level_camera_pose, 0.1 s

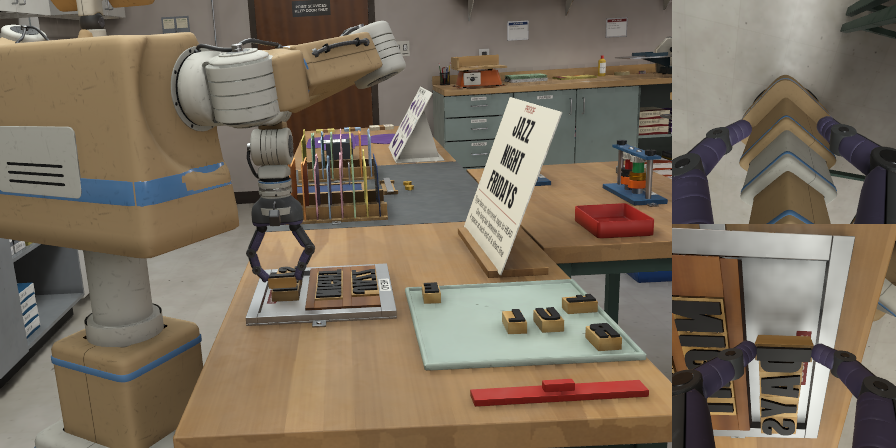R -123 404 1245, 0 100 0, -100 0 1, 45, tips 0 -31 146, 0 31 146. L -486 350 1527, 0 100 1, 97 0 25, 56, tips 0 37 146, 0 -36 147. Base. Camera 467, -1 25 97, 100 6 0
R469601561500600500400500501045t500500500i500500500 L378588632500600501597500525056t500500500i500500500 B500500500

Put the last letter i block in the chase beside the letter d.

R470602561500600500400500501031t500512497i500483496
